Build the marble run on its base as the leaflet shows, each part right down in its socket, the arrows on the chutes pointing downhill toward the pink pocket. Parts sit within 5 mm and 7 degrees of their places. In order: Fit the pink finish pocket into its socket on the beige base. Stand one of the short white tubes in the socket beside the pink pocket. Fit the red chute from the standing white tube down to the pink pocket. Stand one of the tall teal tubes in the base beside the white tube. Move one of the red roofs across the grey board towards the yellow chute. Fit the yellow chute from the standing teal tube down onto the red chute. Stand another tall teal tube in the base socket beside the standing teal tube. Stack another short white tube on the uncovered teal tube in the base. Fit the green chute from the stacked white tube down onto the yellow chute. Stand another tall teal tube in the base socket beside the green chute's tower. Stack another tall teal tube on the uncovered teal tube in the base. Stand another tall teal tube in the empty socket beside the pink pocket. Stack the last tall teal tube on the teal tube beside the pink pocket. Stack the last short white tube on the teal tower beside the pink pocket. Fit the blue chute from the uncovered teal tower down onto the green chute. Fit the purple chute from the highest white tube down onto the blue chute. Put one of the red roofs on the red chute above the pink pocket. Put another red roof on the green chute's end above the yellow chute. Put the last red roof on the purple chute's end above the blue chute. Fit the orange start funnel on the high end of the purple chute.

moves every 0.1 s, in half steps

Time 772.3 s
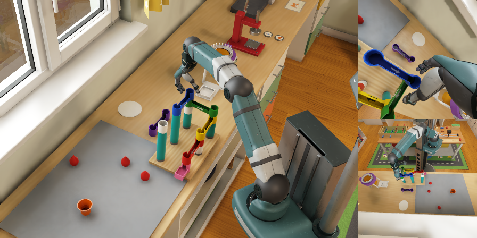C544 R530835637543588478431547555078t515500625i521593626m504593625e567764556

R500468500
R489460507502500502500
R475458514506502503500
R451480526511502507500
R432510536515504509500
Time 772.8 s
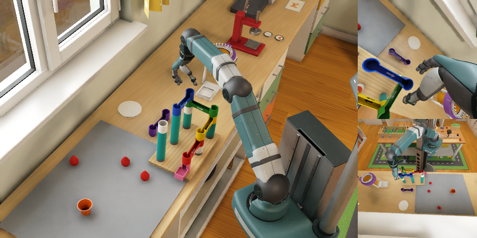C544 R525827640540590481431543558078t515500625i521593626m504593625e565766557

R428536542517506512500
R432552540517504512500
R441564533515504511500
R449576528511504509500
R466586519507502507500
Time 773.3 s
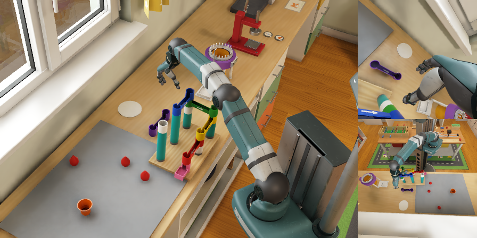C544 R508841650531595491430529565078t515500625i521593626m504594625e558779562

R481592510
R494586503504500502500
R498576500
R500554500
R500536498
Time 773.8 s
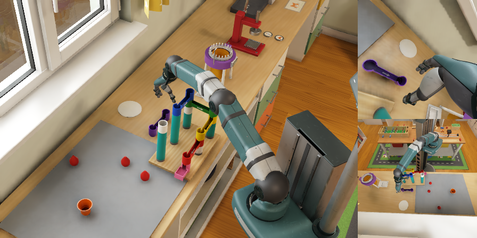C544 R505861652529595493429526566078t515500625i521593626m504594625e556786564

R500520498
R500510500
hold
hold
hold
hold
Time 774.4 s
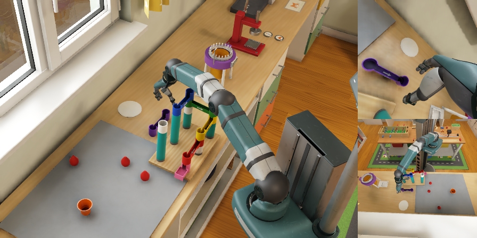C544 R505864652529596493429526566078t515500625i521593626m504594625e556787564

hold
R500518500t500504500i500496500m500495500
R500538500
R500560500t500504500i500496500m500495500
R500570500t500504500i500496500m500495500
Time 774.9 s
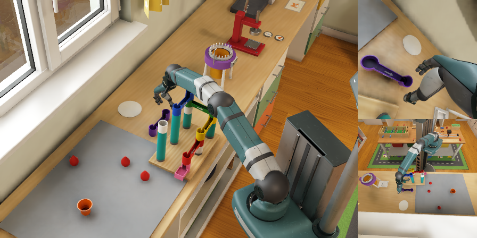C544 R505873652529595493429526566070t515504625i521589626m504589625e555790565

R498564500500502500500t500504500i500496500m500495500
R498552500i500496500m500495500
R500538498500500500500t500504500i500496500m500495500
R502526498t500504500i500496500m500495500
R500514500t500504500i500495500m500495500
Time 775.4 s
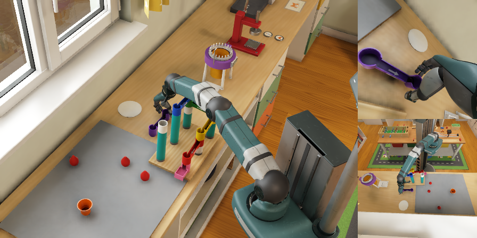C544 R505885652529595493430526566057t515509625i521583626m504581626e555797566

R500506500t500504500i500495500m500495500
R500504500t500504500i500495500m500495500
R500504500t500504500i500495500m500495500
Rt500504500i500495500m500495500
Rt500504500i500495500m500495500
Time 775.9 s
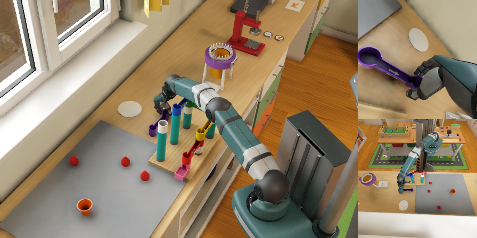C544 R505886652529595493430526566044t515515625i521576626m504573626e554798567

Rt500504500i500494500m500494500
Rt500505500i500494500m500494500
Rt500505500i500494500m500494500
Rt500505500i500494500m500494500
Rt500501500i500499500m500499500
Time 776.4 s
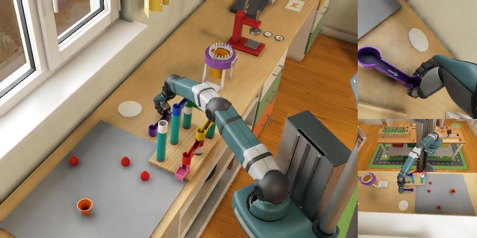C544 R505886652529596493430526566034t515518625i521568626m504567626e554798567

Rt501509498i500495498m500497498
R500498500t501517496i500491497m500496497
R500488500t502522495i499488496m500493497
R500472500i499488497
R500452498t500513497i499491498m500494498
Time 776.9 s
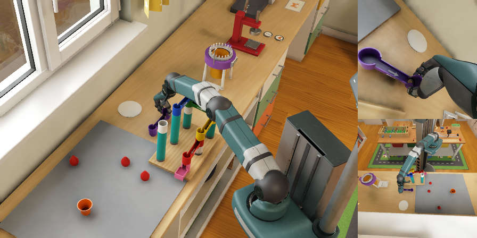C544 R505882652529595493430526566031t516521624i521568625m504567625e555797566

R500432496
R503416490t500513498
R503406486
R506400480
R506402474498502500500
